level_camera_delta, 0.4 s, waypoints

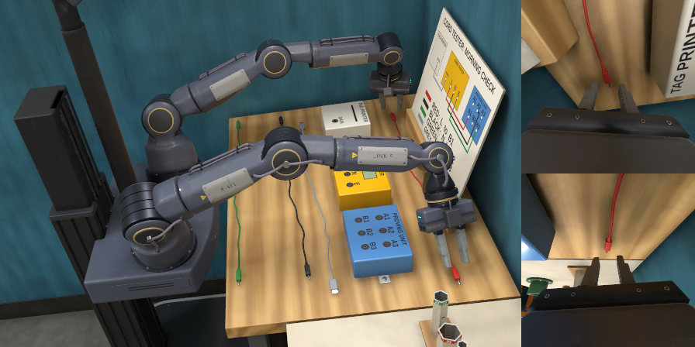R 291 953 862, 12 82 -56, 98 0 22, 30. L 267 955 1495, 8 97 24, -95 0 31, 37. Camera 1003, -8 61 79, 99 13 0

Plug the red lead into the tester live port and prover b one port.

R502533500500505499500 L500534502500500500501
